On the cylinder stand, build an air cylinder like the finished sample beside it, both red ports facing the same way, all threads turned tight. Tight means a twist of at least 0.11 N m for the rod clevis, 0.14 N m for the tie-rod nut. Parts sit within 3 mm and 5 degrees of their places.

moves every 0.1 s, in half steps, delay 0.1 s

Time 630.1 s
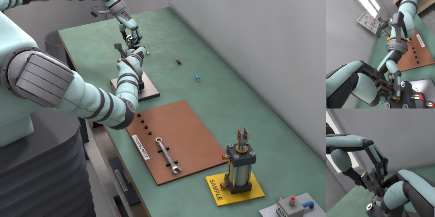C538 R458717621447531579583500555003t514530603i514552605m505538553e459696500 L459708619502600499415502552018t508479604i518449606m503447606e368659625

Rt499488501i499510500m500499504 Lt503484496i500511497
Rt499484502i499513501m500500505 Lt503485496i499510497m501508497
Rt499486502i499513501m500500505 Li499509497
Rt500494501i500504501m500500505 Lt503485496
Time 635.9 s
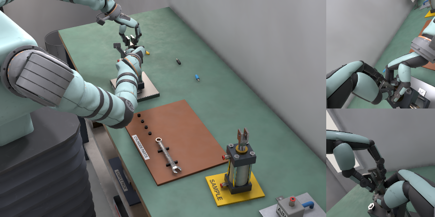C538 R457718622447531579583500555000t514535602i514545603m506538553e458696501 L460708621502600499401502490016t520477604i518447606m504451605e364654627

Rt504526485i506473483 Lt494463482i498529486m500511495
L500496493
R499496495 L499496495500500500500
hold
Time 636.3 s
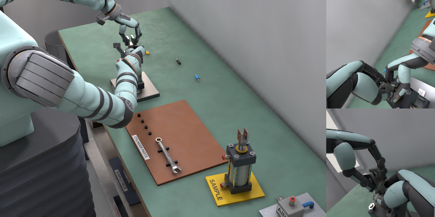C538 R457718622447531579583500555000t514535602i514545603m506538553e458696501 L460708620502600499401502490017t517478604i518447606m502450605e364654627

hold
Rt504525485
Rt504524485i506475484
R502494492t503518490i504482490 Lt499472490i499520492m502509496
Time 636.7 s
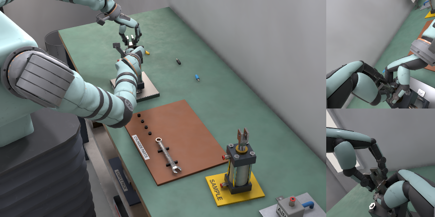C538 R457718623447531579583500556000t514536601i514544603m506538553e457696502 L460708620502600499401502489017t514478605i518448606m502449605e364654627

Rt501504497i501495498 Lt499491498i500506498m501503499
Rt500498500i500502501 Lt500501500i499499500m499500500
Rt500497500i500503501 Lt500501500i498498500m499499500
Ri500503500 Lt500501500i499498500m499498500
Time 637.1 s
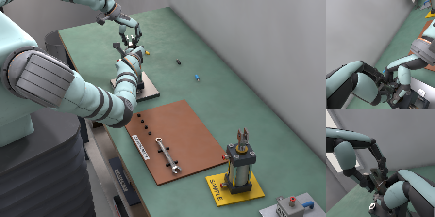C538 R457718623447531579583500555000t514534601i514545603m506538553e457696502 L460708620502600499401502489020t515480605i519447606m503448606e364654627

Rt500498500i500502500 Lt499501500i500498500m500498500
Rt499492501i499507500m500500502 Lt499504499i500493499m500493499
Rt499484502i499515501m500498503 Lt499508499i500489499m501489499
Rt499485502i499518501m500498506 Lt499509499i500488499m501487499
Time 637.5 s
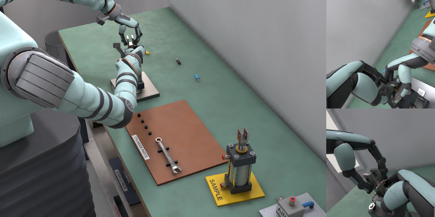C538 R457717622447531579583500555001t514531602i514551604m506538553e457696501 L460708620502600499401502490025t514482605i518444606m502445606e364654627

Ri500511501m500499506 Lt499505500m501491500
Rt500495501i500503501m500500505
Rm500501504 Li500499500
Ri499497500
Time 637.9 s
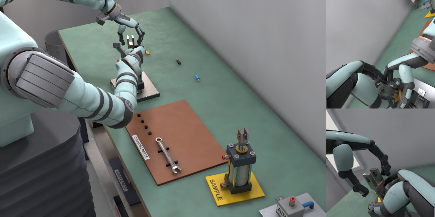C538 R457717622447531579583500555022t512516604i513566605m506536560e458696501 L460708620502600499401502490045t513490604i518432605m503433605e364654627

Ri500498500
hold
Rm499500501
hold
Lt500496500i500503500m500503500
Lt500495500i500505500m500505500
Rm500501501 Lt500495500i500505500
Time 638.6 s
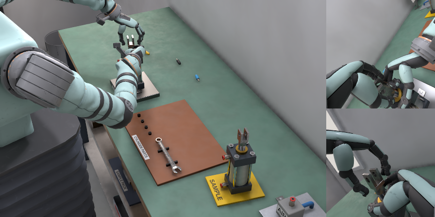C538 R457717622447531579583500555023t513515604i513564606m505536562e458696501 L460708620502600499401502490042t513488604i518433605m503434605e364654627

Lt500495500i500505500m500505500
Li500505500m500505500
Lt500496500i500505500m500505500
Lt499496500i500505500m500505500
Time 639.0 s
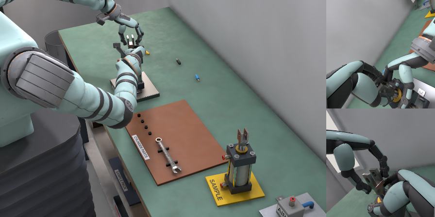C538 R457717622447531579583500555023t513515604i513564606m505537562e458696501 L460708620502600499401502490032t513483604i518439605m503439605e364654627

Lt499496500i500505500m500505500
Rm501500501 Lt500496500i500505500m500505500
Lt500501500i500506500m500505500
Lt500501500i500501500m500505500
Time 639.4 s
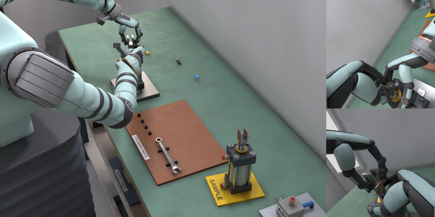C538 R457717622447531579583500555023t513515604i513564606m505537563e458696501 L460708620502600499401502490022t513480605i518445606m503446605e364654627

Lt500496499i500502499m500500499
Lt501489498i500504498m501500499
Lt501485497i499507498m501501499
L499496497502498501500t501486497i499508498m500503499
Rm500499499 L500500496502484501500m500504499
